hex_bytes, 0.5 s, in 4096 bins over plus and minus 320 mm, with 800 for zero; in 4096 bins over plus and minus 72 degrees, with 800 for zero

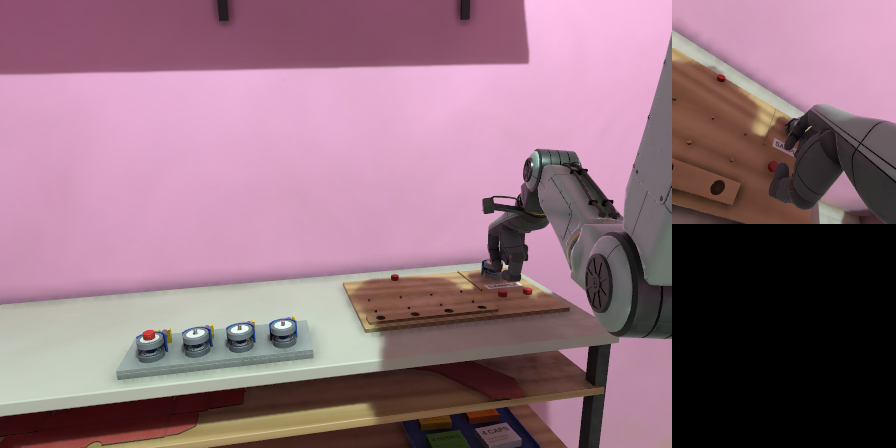R 328 327 865, -1 100 2, 0 -2 100, 13, tips 22 34 128, 23 80 130, 8 52 89, -13 49 79. Base. Camera 378, -1 23 97, 100 4 0

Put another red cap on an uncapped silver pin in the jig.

7F5804834800800800E19800800800800800800800800800800800800800800800
